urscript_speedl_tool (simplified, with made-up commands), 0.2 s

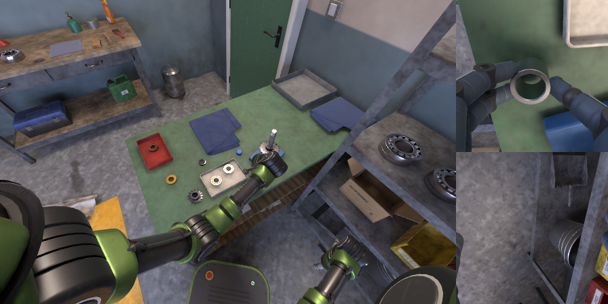R 432 920 120, 32 91 28, 69 -42 58, 126, tips 0 -75 146, 12 74 147, -12 74 147. L 137 784 419, 0 100 0, -35 0 94, 26, tips 0 22 144, 12 -21 146, -12 -21 146. Base. Camera 1642, 0 81 59, 100 0 0

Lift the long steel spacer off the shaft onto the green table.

right: speedl(in_tool([0.000, 0.000, 0.000, 0.00, 0.00, 0.00]), a=5)
right: rq_move(0)
right: set_thumb([0.000, 0.000, 0.000])
right: set_index([0.000, 0.000, 0.000])
right: set_middle([0.000, 0.000, 0.000])
left: speedl(in_tool([0.001, 0.001, 0.011, 0.00, 0.00, 0.00]), a=5)
left: rq_move(231)
left: set_thumb([0.000, 0.000, 0.000])
left: set_index([0.000, 0.000, 0.000])
left: set_middle([0.000, 0.000, 0.000])
set_base([0.000, 0.000, 0.00])
